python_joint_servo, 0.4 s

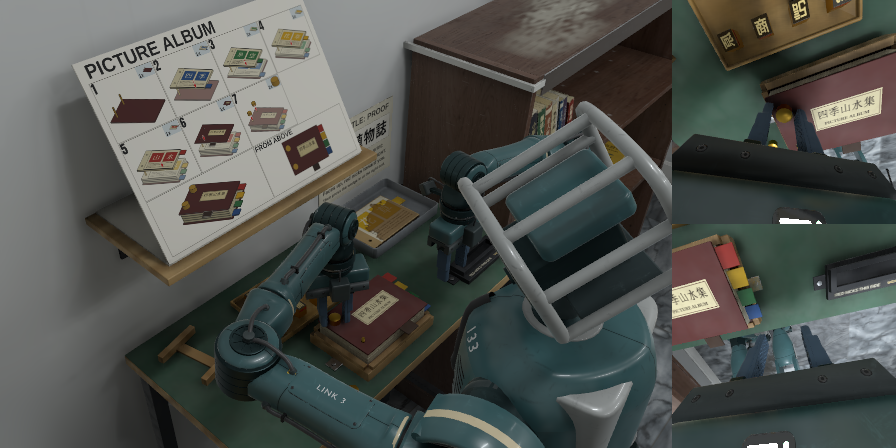R joints 98 70 -76 140 -71 102 -98, 277 -243 112, -1 0 -100, -17 -99 1, 46. L joints 97 7 -89 90 97 -92 -140, 412 -48 73, 0 1 -100, -68 -73 0, 31. Torso joints 255. Base. Camera -76 708 970, 43 -67 -61, -84 -54 0
right.servo_j([1.713, 1.226, -1.323, 2.442, -1.232, 1.782, -1.711])
right.gripper.move(0.046)
left.servo_j([1.692, 0.119, -1.553, 1.570, 1.694, -1.610, -2.441])
left.gripper.move(0.031)
torso.move(0.255)
base.move(0.000, 0.000, 0.000)

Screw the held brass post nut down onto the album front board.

right.servo_j([1.714, 1.226, -1.322, 2.442, -1.230, 1.783, -1.711])
left.servo_j([1.710, 0.122, -1.573, 1.570, 1.716, -1.589, -1.702])
left.gripper.move(0.032)
